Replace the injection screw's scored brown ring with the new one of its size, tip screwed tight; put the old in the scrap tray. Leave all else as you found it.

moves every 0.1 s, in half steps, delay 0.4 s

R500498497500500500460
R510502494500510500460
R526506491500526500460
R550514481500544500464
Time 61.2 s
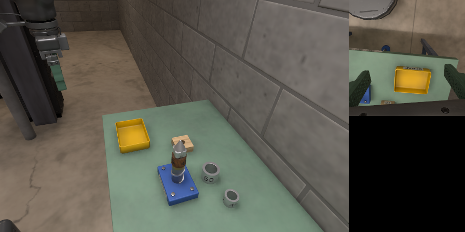C537 R422573386500600500451500587110e396485301

R574522473500558500500
R590526467500568500500
R595526466502570499500
R596528464502570499500
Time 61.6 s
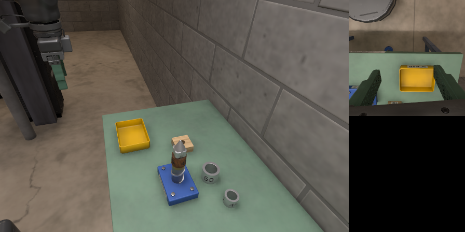C537 R427574384500600500467500594063e397485302

R598528463500570500500
R598528463500570500500
R596528464499570498500
R596528464499570498500
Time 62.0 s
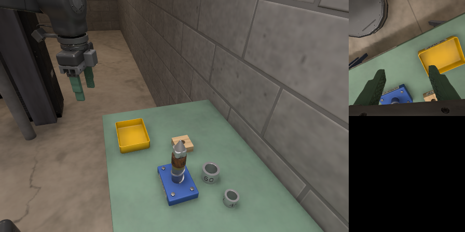C537 R447580377500600500517500599064e403486303

R597528466499570498500
R597528466500570497500
R595528466500570497500
R593526464502568499500
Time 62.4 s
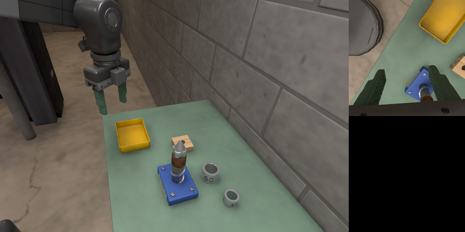C537 R467587370499600500564501577064e412488308

R596526464500568500500
R595526466499570498500
R590528467499570498500
R573522471500562497500
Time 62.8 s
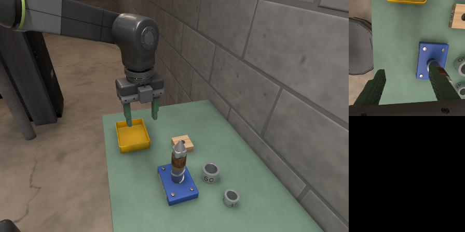C537 R490593362499600500596501529064e423492311

R554514480500548497500
R529506488500530497500
R510502494500512500500
R502500499
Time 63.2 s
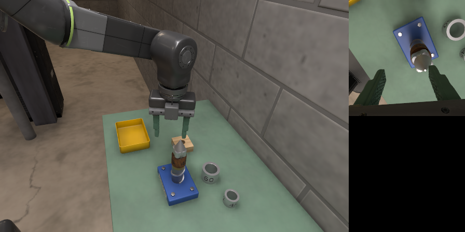C537 R507599356499600500599501486064e435498314

hold
R499498498
hold
hold
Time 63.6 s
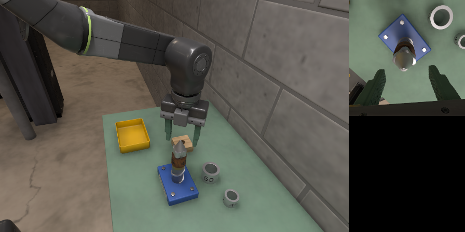C537 R511600354500600500596500472064e438500315

R496496498
hold
hold
hold
R497514500500494500490
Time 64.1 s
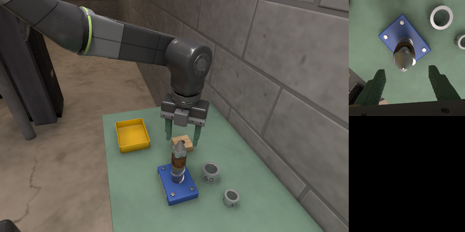C537 R511600354500600500596500473064e438500315

R497530503500486500500
R495548507500480500500
R495556507500474500500
R495550504502476499500
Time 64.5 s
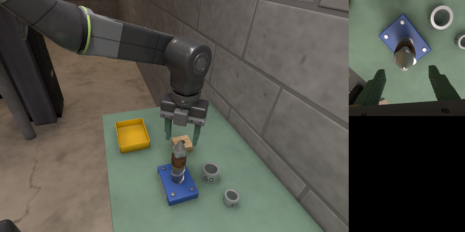C537 R511600354500600500597500474064e438500315

R497536500502482499500
R497518497500490500500
hold
hold
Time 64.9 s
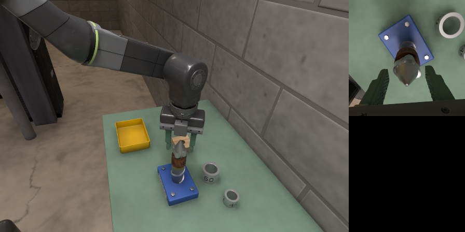C537 R510611356500600500600500491054e441503318

R499498498
hold
hold
hold
R500500500
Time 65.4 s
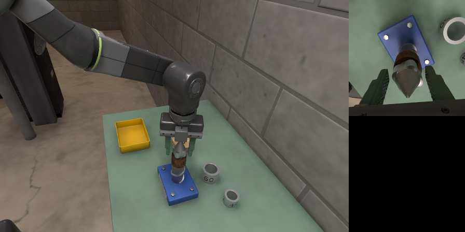C537 R510614356500600500600500495054e442504319

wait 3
R499498498500500500460
R499498498500500500460
R499498498500500500460
hold
R499500498502500499460
R497500497502500499490
R497500497500500500490
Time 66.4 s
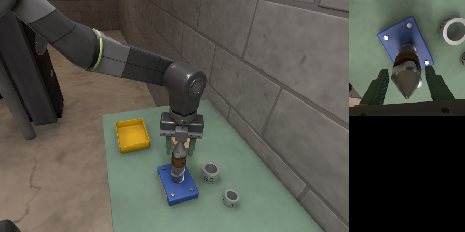C537 R510614356500600500600500495052e442504319

R497500497500500500490
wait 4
R497500497500478500500
R497500497500450500500
R497498497500420500500
R497498497500398500500
R497498497500386500500
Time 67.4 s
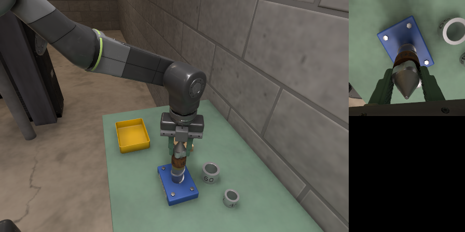C537 R510614356500600500600500497038e442504319

R497498497500384500500
R497498497500386500500
R497498497500386500500
R497498497500384500500
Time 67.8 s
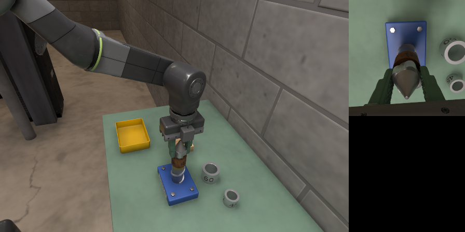C537 R510614356500600500583500555038e442504319

R497498497500384500500
R497498497500384500500
R497498497498386501500
R497498497498386501500
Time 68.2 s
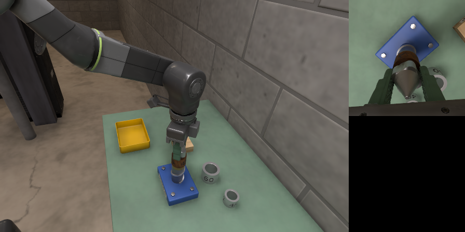C537 R510614356500600500514500599038e442504319

R497498497500384500500
R497498497500384500500
R497498497500386500500
R497498497499386498500
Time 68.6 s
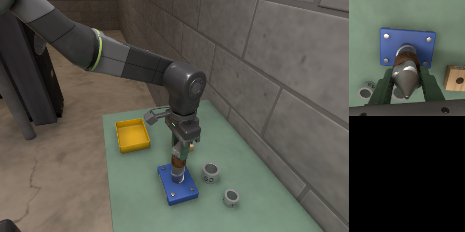C537 R510614356500600500436500576038e442504319

R497498497499384498500
R497498497499384498500
R497498497499386498500
R497498497499386498500
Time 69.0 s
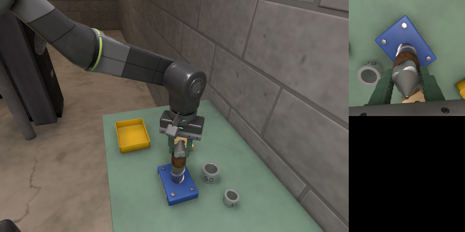C537 R510613356500600500400500503038e442504319

R497498497499386498500
R497498497500384500500
R497498497500384500500
R497498497500386500500
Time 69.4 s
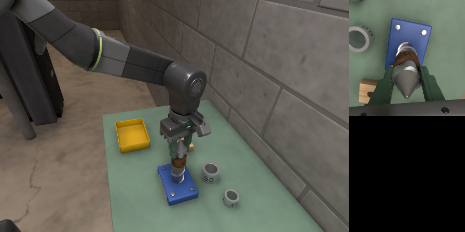C537 R510613356500600500440500420038e442504319

R497498497500394500500
R497498497500432500500
R497500497500474500500
hold
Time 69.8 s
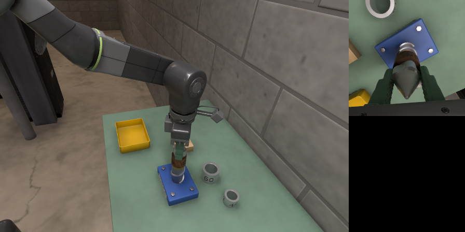C537 R510613356500600500509500400038e442504319

hold
R497500497500500500511
hold
hold
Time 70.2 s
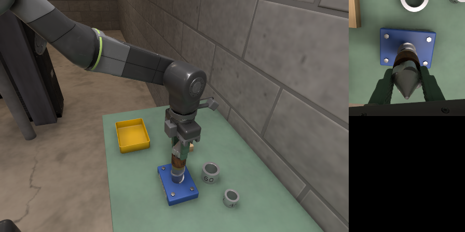C537 R510613356500600500548500412038e442504319

R499498498
R500498500500510500500
R500498500500548500500
R499498498500590500500
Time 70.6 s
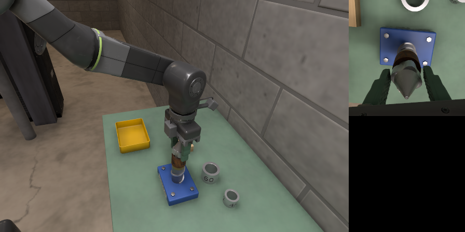C537 R510613356500600500548500413049e442504319

R499498498502610499500
R499498498500614500500
R499498498500616500500
R499498498500616500500
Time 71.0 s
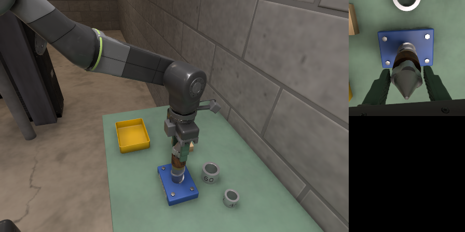C537 R510613356499600500517500401049e442504319

R499498498500614500500
R499498498500614500500
R499500498500616500500
R499500498500616500500
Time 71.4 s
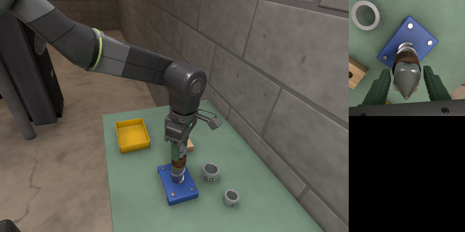C537 R510613356500600500437500422049e442504319

R499498498500614500500
R499498498500614500500
R499498498500616500500
R499498498500616500500
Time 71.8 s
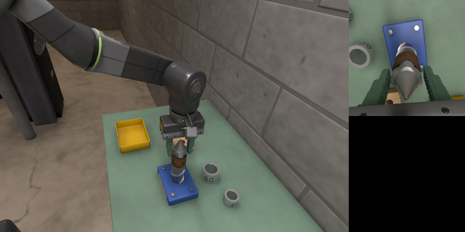C537 R510613356500600500400500496049e442504319

R499498498500614500500
R499498498500614500500
R499500498500614500500
R497500500500616500500
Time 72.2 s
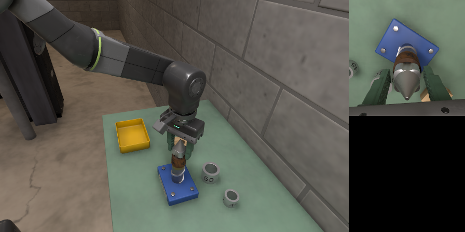C537 R510613356500600500430500572049e442504319

R497498500500616500500
R499498498500614500500
R500498497502614499500
R499498498502616499500
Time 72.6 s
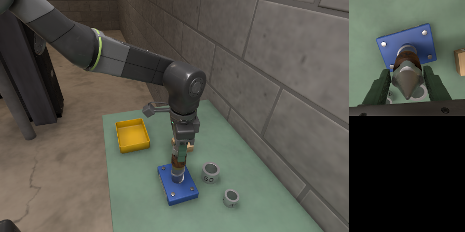C537 R510613356500600500518500598049e442504319

R499498498500616500500
R499498498500614500500
R499500498500614500500
R497498497500608500460
